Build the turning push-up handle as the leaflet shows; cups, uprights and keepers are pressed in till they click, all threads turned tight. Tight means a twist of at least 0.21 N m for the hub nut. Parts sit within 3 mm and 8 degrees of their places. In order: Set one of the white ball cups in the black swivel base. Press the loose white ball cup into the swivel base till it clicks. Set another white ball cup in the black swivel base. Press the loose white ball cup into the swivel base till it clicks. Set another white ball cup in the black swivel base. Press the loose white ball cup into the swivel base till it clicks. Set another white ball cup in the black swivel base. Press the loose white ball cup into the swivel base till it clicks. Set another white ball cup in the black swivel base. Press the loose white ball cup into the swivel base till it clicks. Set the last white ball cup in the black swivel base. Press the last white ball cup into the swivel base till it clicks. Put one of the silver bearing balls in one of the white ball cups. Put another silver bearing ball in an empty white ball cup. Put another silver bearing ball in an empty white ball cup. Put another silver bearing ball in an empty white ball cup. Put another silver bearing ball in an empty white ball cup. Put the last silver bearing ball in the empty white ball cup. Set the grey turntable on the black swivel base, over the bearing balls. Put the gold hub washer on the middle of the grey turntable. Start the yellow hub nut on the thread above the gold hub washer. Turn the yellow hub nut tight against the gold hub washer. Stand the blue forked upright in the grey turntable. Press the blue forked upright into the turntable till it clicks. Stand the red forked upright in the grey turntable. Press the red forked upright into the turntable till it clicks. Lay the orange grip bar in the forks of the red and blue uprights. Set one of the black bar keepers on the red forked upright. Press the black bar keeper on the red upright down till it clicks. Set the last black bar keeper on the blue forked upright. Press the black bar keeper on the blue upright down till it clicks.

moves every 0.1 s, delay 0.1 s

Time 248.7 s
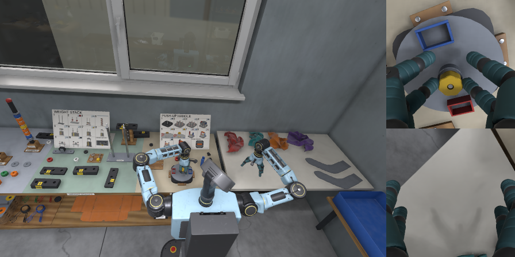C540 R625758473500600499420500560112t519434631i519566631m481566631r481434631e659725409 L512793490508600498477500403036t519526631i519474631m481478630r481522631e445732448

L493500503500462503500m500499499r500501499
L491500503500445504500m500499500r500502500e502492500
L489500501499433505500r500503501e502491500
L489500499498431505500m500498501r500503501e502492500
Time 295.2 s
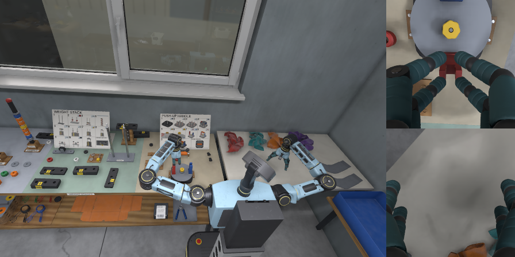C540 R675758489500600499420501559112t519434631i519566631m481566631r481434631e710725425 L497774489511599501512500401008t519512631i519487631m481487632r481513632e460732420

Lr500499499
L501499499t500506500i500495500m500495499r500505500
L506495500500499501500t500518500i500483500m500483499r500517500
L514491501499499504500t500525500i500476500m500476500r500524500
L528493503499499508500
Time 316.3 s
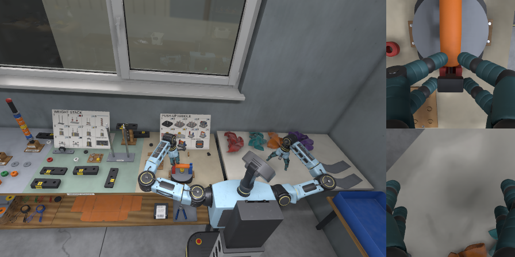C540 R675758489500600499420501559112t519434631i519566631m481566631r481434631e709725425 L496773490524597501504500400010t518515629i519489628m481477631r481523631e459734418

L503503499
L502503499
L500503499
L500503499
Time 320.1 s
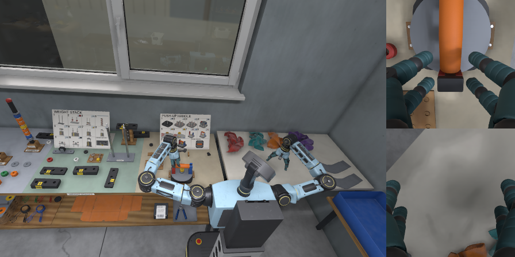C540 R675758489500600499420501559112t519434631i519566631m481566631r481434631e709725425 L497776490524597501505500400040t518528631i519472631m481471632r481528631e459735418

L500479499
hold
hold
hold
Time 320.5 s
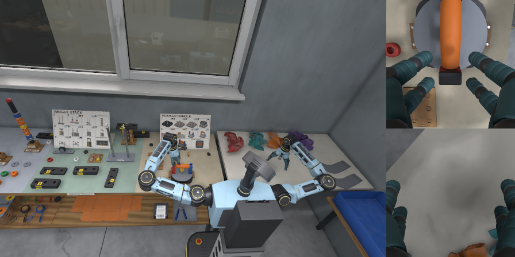C540 R675758489500600499420501559112t519434631i519566631m481566631r481434631e710725425 L497771490524597501505500400040t518528631i519472631m481471632r481528631e459733419

hold
Li500502500m500502500r500499500
L500500499t500489501i500513500m500513500r500488500
L500501499
L500502500t500488500i500513499m500513499r500488500
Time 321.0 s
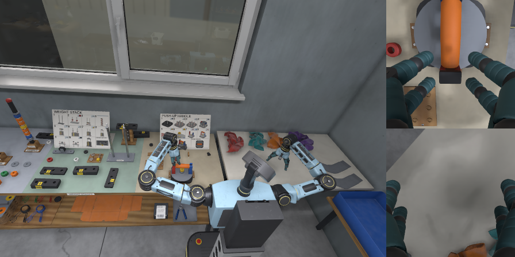C540 R675758489500600499420501559112t519434631i519566631m481566631r481434631e710725425 L497770490524597501505500400034t518525631i519475631m481474632r481526631e459733419

Lt500495499i500507498m500507498r500494499
L500502499t500484493i500523489m500524489r500477490
Lt500496498i500506498m500506498r500494498
L500501499t500486494i500520490m500520490r500479490
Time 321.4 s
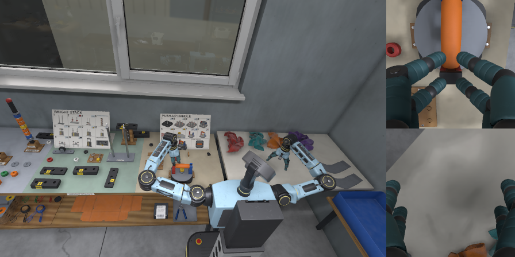C540 R675758489500600499420501559112t519434631i519566631m481566631r481434631e710725425 L497771490524597501505500400000t518508628i519495627m481494627r481507628e459733419

L500501499t500503503i500494504m500495504r500504503
L500501499t500504502i500495503m500497502r500503502
L500502499t500503503i500494504m500495503r500504503
L500503499t500497499i500504499m500505498r500495498
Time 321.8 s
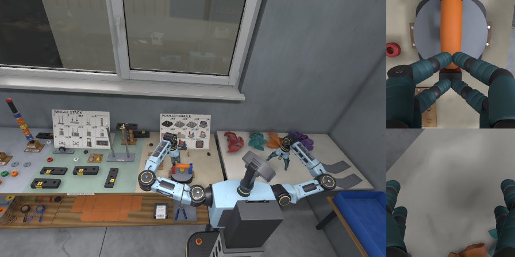C540 R675758489500600499420501559112t519434631i519566631m481566631r481434631e710725425 L497772490524597501505500400002t518511630i519492629m481492630r481509630e459733418

L500505499t500501501i500498501m500498501r500501501
L500507499t500501500m500497501r500502501
L500510499t500502501
L500511499r500503501
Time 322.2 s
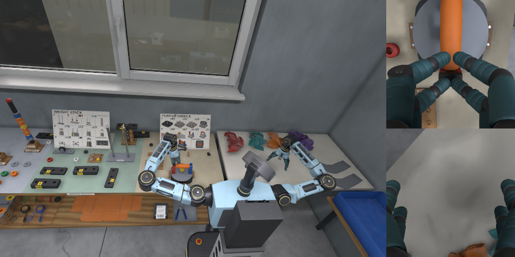C540 R675758489500600499420501559112t519434631i519566631m481566631r481434631e710725425 L497773490524597501505500400004t518511631i519491630m481492630r481508630e459733418

L500513499
L500514500m500496502r500504502
L500515500r500505503
Lm500495503
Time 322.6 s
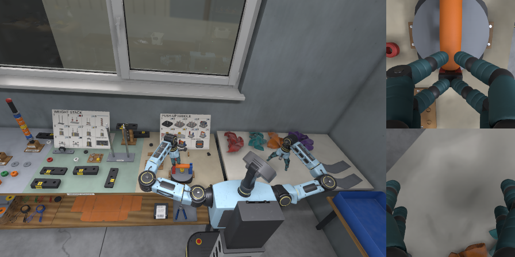C540 R675758489500600500420500559112t519434631i519566631m481566631r481434631e709725425 L497773490523597502505500400005t518511631i519490631m481491629r481508629e459733418

L500513500r500506504
L499508500m500494504
L499501500r500507504
L499495500m500493504r500508504
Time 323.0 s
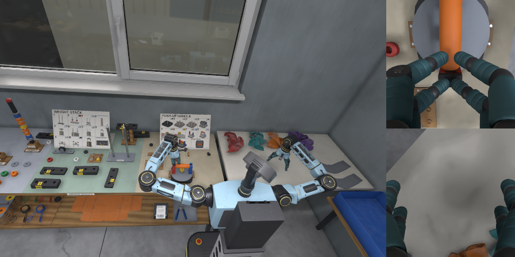C540 R675758489500600500420500559112t519434631i519566631m481566631r481434631e709725425 L497773490522598502505501400005t518511631i519490631m481491630r481508629e459733419

L500489500m500493504r500508504
L500489499m500492504r500508504
Lm500496501r500503501
Lm500502498r500497498
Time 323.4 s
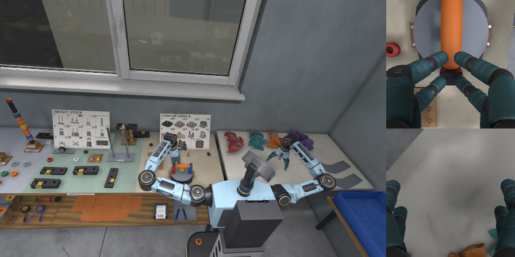C540 R675758489500600499420501559112t519434631i519566631m481566631r481434631e709725425 L497771490523597501505500400005t518511631i519490631m481485634r481515634e459733419

Lm500504498
Lr500496498
Lm500502499r500498499
L500498499t500506500i500493500m500495499r500505499
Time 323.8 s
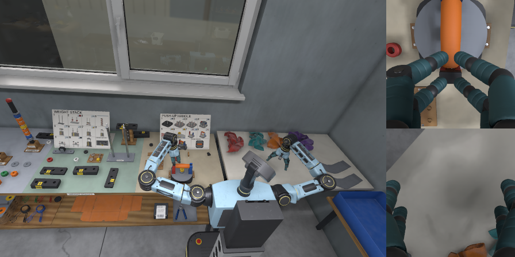C540 R675758489500600499420501559112t519434631i519566631m481566631r481434631e710725425 L497771490524597501505500400005t518511631i519490631m481488632r481512631e459733419

L502490500t500518500i500481500m500483499r500517500
L505483503t500525500i500474500m500474500r500526500
L516484513501497499500i500479500m500479500
L529491523501494498500
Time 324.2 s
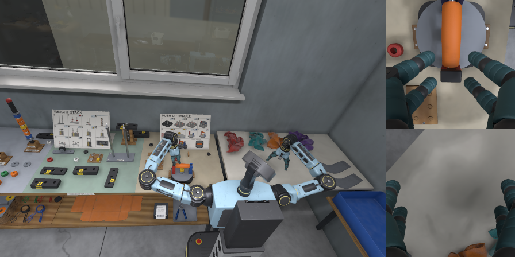C540 R675758489500600499420501559112t519434631i519566631m481566631r481434631e710725425 L498767491524597501506500400051t518534631i519467631m481467631r481533631e460732421

L541503534501492497500
L550514541501490497500e518493544
L554521545501489497500t500501500
L556525546501488497500
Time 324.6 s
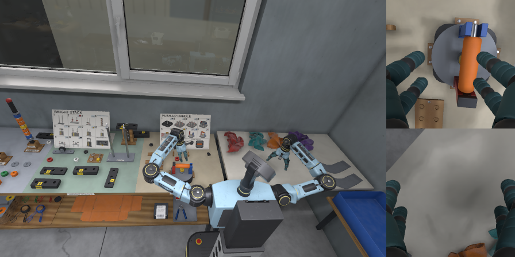C540 R675758489500600499420501559112t519434631i519566631m481566631r481434631e709725425 L513769503526596504515499401059t518538631i519462631m481462631r481538631e465730433

L557526547501488497500
L557527547502488496500
L558528547502489496500
L557528547503488496500
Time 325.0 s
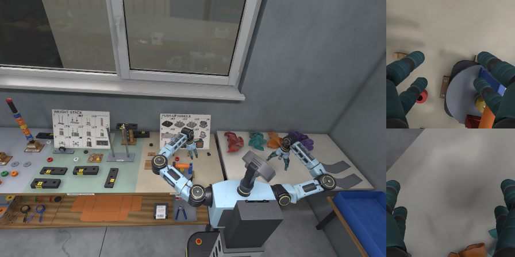C540 R675758489500600499420501559112t519434631i519566631m481566631r481434631e710725425 L531778518529595507528499404059t518538631i519462631m481462631r481538631e475731448

L557528547503488497500e546507543
L557528547503488497500
L557527546503489497500
L555526544503489497500
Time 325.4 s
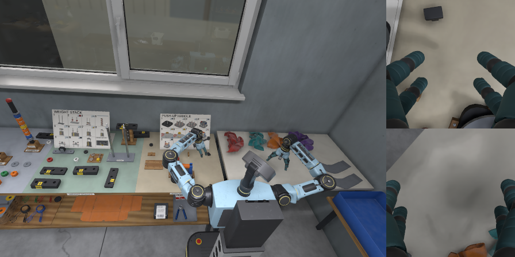C540 R675758489500600499420501559112t519434631i519566631m481566631r481434631e710725425 L549786533531594512539499408060t518538631i519462631m481462631r481538631e491733461

L549523540503490497500
L541520534503491497500
L531515525503493498500
L522511518
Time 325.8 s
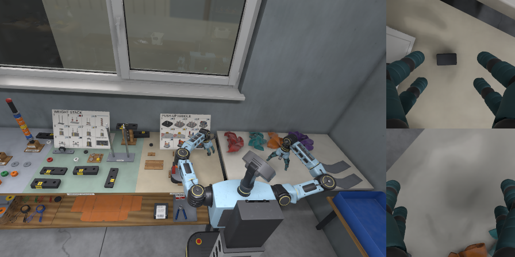C540 R675758489500600499420501559112t519434631i519566631m481566631r481434631e710725425 L564793544532593516548499412060t518538631i519462631m481462631r481538631e507737468

L513507510502497499500
hold
hold
hold
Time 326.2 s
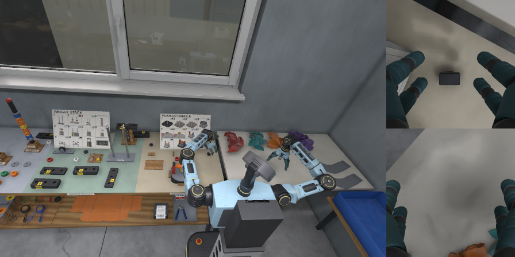C540 R675758489500600499420501559112t519434631i519566631m481566631r481434631e710725425 L567795547532593519550500414060t518538631i519462631m481462631r481538631e512739470

hold
L498507499t500495500i500505500m500505500r500495500
L497514499
L497519499t500495500i500505500m500505500r500495500
L497520499t500495500i500505500m500505500r500495500
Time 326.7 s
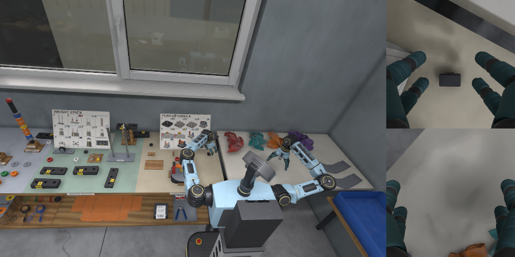C540 R675758489500600499420500559112t519434631i519566631m481566631r481434631e710725425 L567797547532593519550500414053t518535631i519465631m481465631r481535631e512740470

L498516499t500499500i500501500m500501500r500499500
L498512499t500496499i500507499m500507499r500493499
Lt500498500i500503500m500503500r500497500
Lt500496499i500505499m500505499r500495499
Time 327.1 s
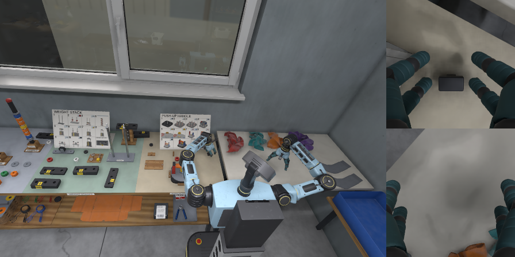C540 R675758489500600499420500559112t519434631i519566631m481566631r481434631e710725425 L566803547532593519550500414043t518530631i519471631m481470631r481530631e512743469

Lt500499500i500500501m500500501r500500501
Li500499500m500499500r500501500
hold
Li500499500
Lt500495500i500506500m500506500r500494500
L499500498t500489500i500512500m500512500r500489500
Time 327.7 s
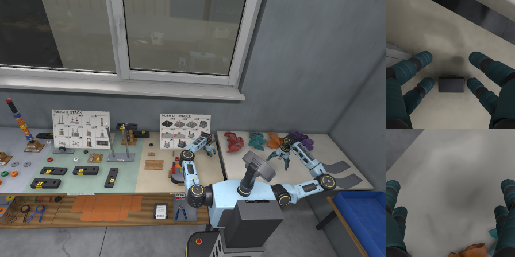C540 R675758489500600499420500559112t519434631i519566631m481566631r481434631e710725425 L566803547532593519550500414041t518528631i519471631m481471631r481529631e512743469

Lt500489500i500512500m500512500r500489500
Lt500492500r500492500
Lt500501499i500501499m500505498r500496498
L500499499t500500498i500504497m500510496r500491496
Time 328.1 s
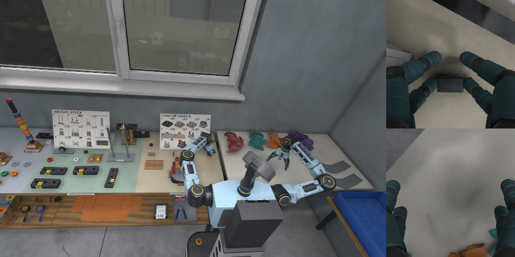C540 R675758489500600499420500559112t519434631i519566631m481566631r481434631e710725425 L566803547532593519550500414017t518517631i519483631m481477632r481523632e512743469

L500496499t500498498i500507496m500513495r500487495
L500490499
L499485499i500504499
L499487499i500501500
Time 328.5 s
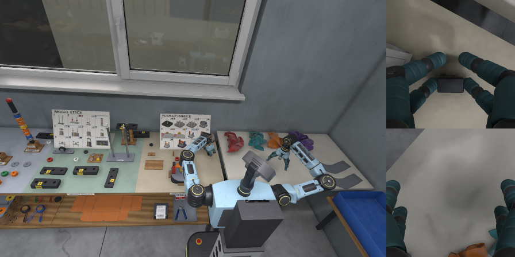C540 R675758489500600499420501559112t519434631i519566631m481566631r481434631e710725425 L566802547532593519550500414010t519516629i519489627m481478631r481523631e512742469

hold
hold
hold
hold
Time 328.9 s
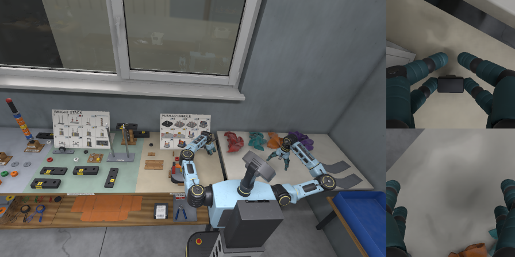C540 R675758489500600499420500559112t519434631i519566631m481566631r481434631e710725425 L566799547532593519550500414010t519515629i519489627m481478631r481523631e512741469

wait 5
L494495491500502500500
L488490483500504500500
L480484471500506500500
L473479462500509500500
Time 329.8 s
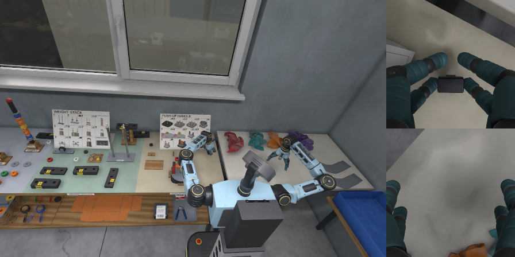C540 R675758489500600499420500559112t519434631i519566631m481566631r481434631e710725425 L565798545532593518549500413010t519515629i519489627m481478631r481523631e509740469

L466474452500511500500
L461470445499513500500e442485467
L458468440499515500500e443484461
L457467438499515500500
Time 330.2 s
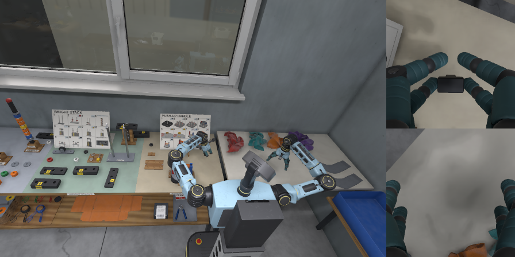C540 R675758489500600499420500559112t519434631i519566631m481566631r481434631e710725425 L554790530534593515538501408010t519515629i519489627m481478631r481523631e487735459

L457467438499516500500
L457466438498516500500
L457467438498516500500
L458468440498515500500
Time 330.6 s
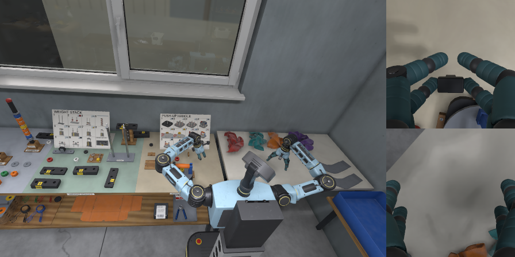C540 R675758489500600499420500559112t519434631i519566631m481566631r481434631e709725425 L540779512536593510522501403010t519515629i519489627m481478631r481523631e472732444

L462473446499514500500
L468479453499512500500
L477491466498509500500
L485500477
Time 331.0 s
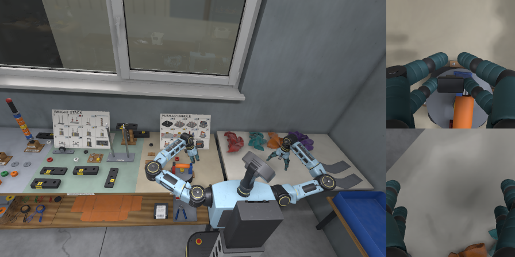C540 R675758489500600499420500559112t519434631i519566631m481566631r481434631e709725425 L528771495537593504509501400010t519515629i519489627m481478631r481523631e463732430

L491504488
L496503494499502500500
hold
hold
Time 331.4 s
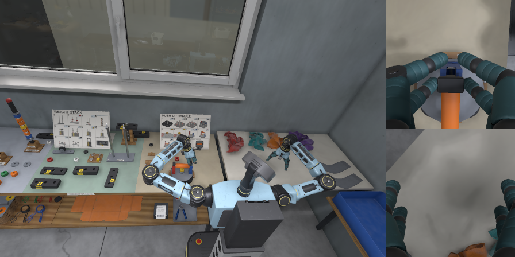C540 R675758489500600499420501559112t519434631i519566631m481566631r481434631e709725425 L526772492537593502505500400010t519515629i519489627m481478631r481523631e462733428

hold
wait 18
L502501499
L505502499
L506503499
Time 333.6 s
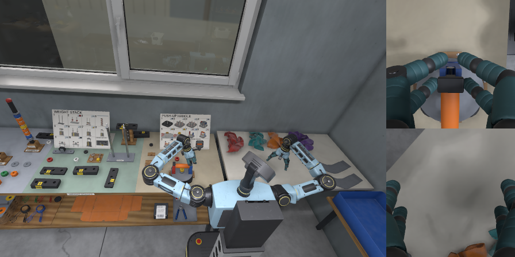C540 R675758489500600499420501559112t519434631i519566631m481566631r481434631e709725425 L526772491537593501504500400010t519515629i519489627m481478631r481523631e462733428

L505504499
L503504499
L501504499
L500503499
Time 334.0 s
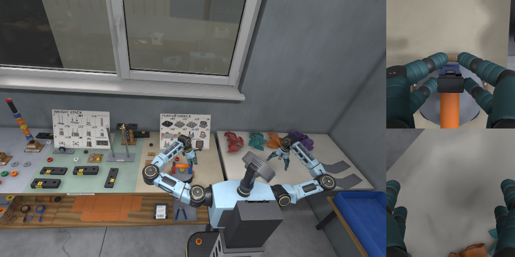C540 R675758489500600499420501559112t519434631i519566631m481566631r481434631e709725425 L527773491537593501505500400010t519515629i519489627m481478631r481523631e463733429

L500503499
L500504499
L500504499
L500505499
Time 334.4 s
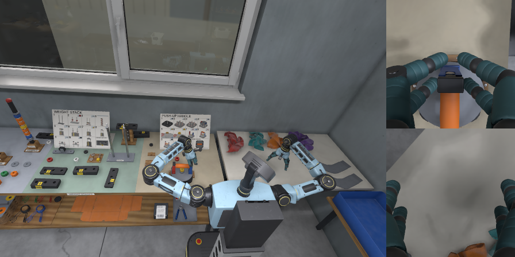C540 R675758489500600499420501559112t519434631i519566631m481566631r481434631e709725425 L527774491537593501505500400010t519515629i519489627m481477631r481522630e463734429

L500505500r500488497
L500505500
hold
hold
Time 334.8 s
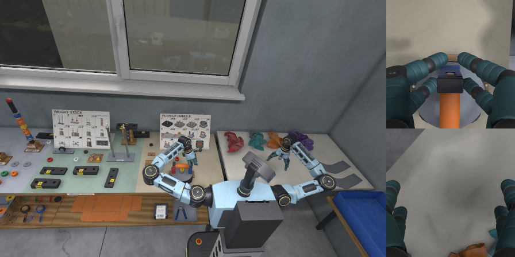C540 R675758489500600499420501559112t519434631i519566631m481566631r481434631e709725425 L527776492537593501505500400010t519515629i519489627m481477631r481522631e463734429

hold
hold
hold
hold
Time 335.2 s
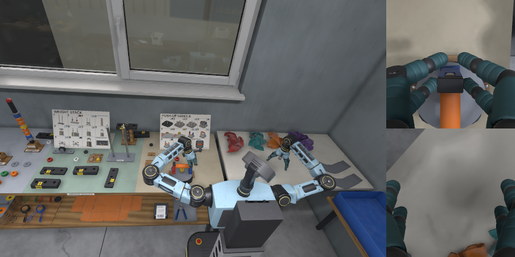C540 R675758489500600499420501559112t519434631i519566631m481566631r481434631e709725425 L528776492537593501504500400010t519515629i519489627m481477631r481522631e463734429

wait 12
Lt500503501i500496502m500509498r500492498
Lt500509502i500488503m500501500r500500499
Lt500512502i500484503m500495500r500505500
Lt500510501i500486502m500494500r500506500
Lr500505501
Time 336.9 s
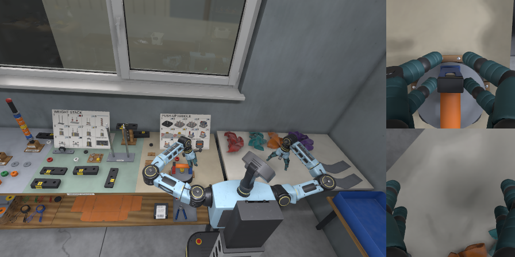C540 R675758489500600499420501559112t519434631i519566631m481566631r481434631e709725425 L528776492537593501504500400031t518525631i519477630m481475631r481525631e463734429

Lm500498500
Lr500501500
hold
L499498499
L499495499
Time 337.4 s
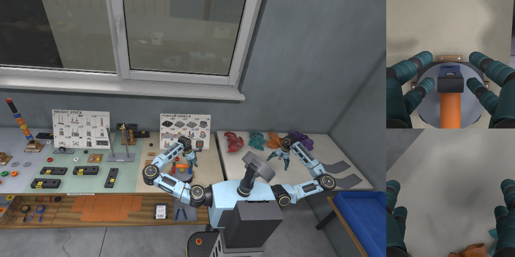C540 R675758489500600499420501559112t519434631i519566631m481566631r481434631e709725425 L527776492537593501504500400040t518529631i519472631m481471631r481529631e463734429

L499487499e501492501
L500479499500500501500e502489503
L501481499500500507500e504488508
L502488499500500513500e508490516
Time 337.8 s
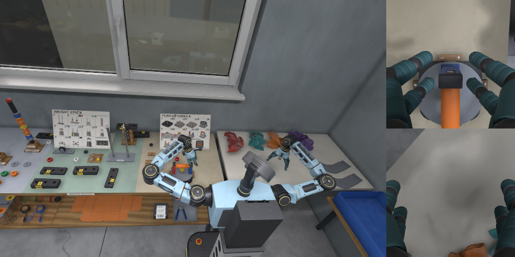C540 R675758489500600499420501559112t519434631i519566631m481566631r481434631e709725425 L527771491536593501504500400041t518529631i519472631m481471631r481529631e463731429

L504496499499500518500
L504499499499500521500
L503500499499500519500
L502500499499500515500
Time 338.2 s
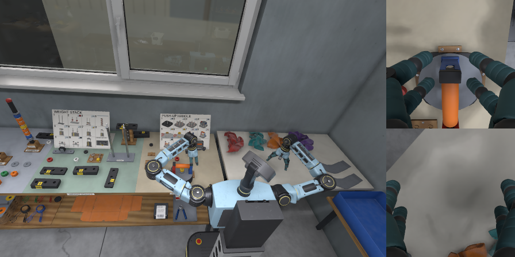C540 R675758489500600499420501559112t519434631i519566631m481566631r481434631e709725425 L528770491516599501504500400041t518529631i519472631m481471631r481529631e467728436

L501500499
hold
L500500499500500502500
hold
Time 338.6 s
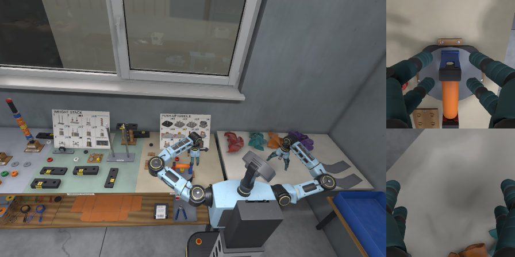C540 R675758489500600499420501559112t519434631i519566631m481566631r481434631e710725425 L528770491509600500504500400041t518529631i519472631m481471631r481529631e469727439

hold
hold
L499501499t500489500i500512500m500512500r500489500
L499502500r500488500
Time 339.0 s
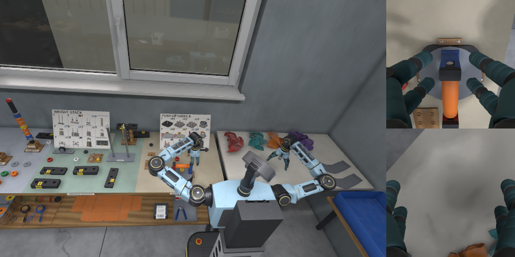C540 R675758489500600499420501559112t519434631i519566631m481566631r481434631e710725425 L528771491508600500504500400036t518526631i519474631m481474631r481527631e469727439

L499503500t500489500i500512500m500512500r500488500
Li500505500m500505500r500494500
L500502499t500491497i500514495m500515495r500486495
L500502499t500496500i500505500m500505500r500496500
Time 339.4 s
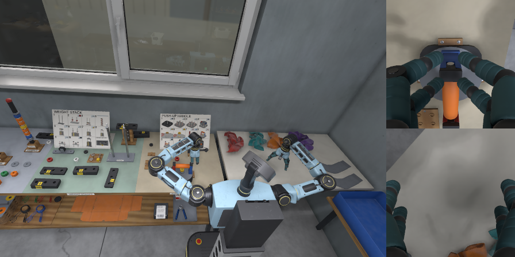C540 R675758489500600499420501559112t519434631i519566631m481566631r481434631e710725425 L528771492508600500504500400011t518514630i519487630m481487630r481514630e469727439

L500502499t500499500i500502499m500502499r500498499
L499502499t500488495i500519491m500519491r500481491
L499502499t500499501i500499501m500499501r500500501
L499503499t500493497i500511495m500512495r500489495
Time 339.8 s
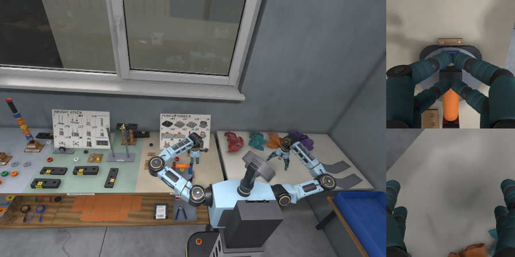C540 R675758489500600499420501559112t519434631i519566631m481566631r481434631e710725425 L528772492508600500504500400000t518508629i519495628m481494629r481507628e469728439

L500504499t500505502i500494503m500495502r500506503
L500505499t500503502m500495502r500504503
L500507499r500504502
L500509499
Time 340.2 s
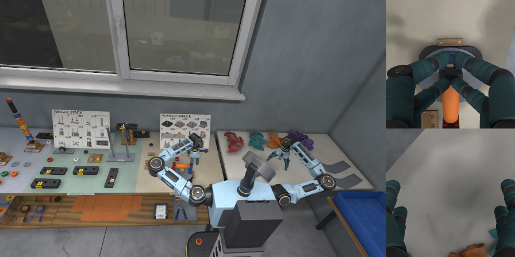C540 R675758489500600499420501559112t519434631i519566631m481566631r481434631e710725425 L528774492508600500504500400004t518511631i519490630m481491630r481510631e469728439

L499511499
L499514499m500498501r500502501
L499515499r500502502
L499515499m500498502r500503502
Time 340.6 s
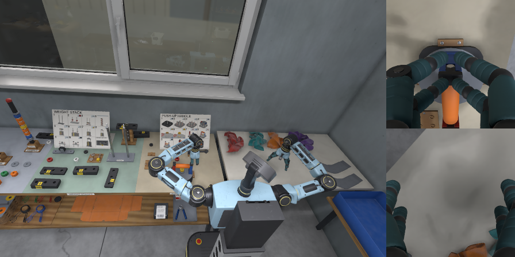C540 R675758489500600500420500559112t519434631i519566631m481566631r481434631e709725425 L528774491507600501504501400005t518511631i519490631m481490630r481509629e469728439

Lr500503503
L498513500m500498503
L498508500m500497503r500504503
L498502500
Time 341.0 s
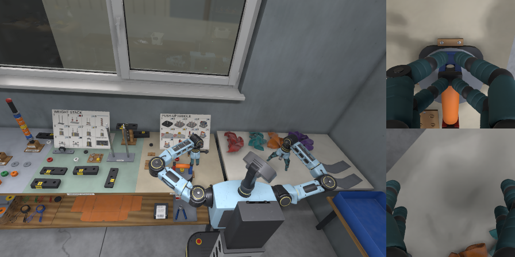C540 R675758489500600500420500559112t519434631i519566631m481566631r481434631e709725425 L528774491506600501504501400005t518511631i519490631m481490630r481509630e469728440

L498495500m500497503r500505503
L499490499m500496503r500505503
L500490499r500505503
L500491498m500498501r500501501
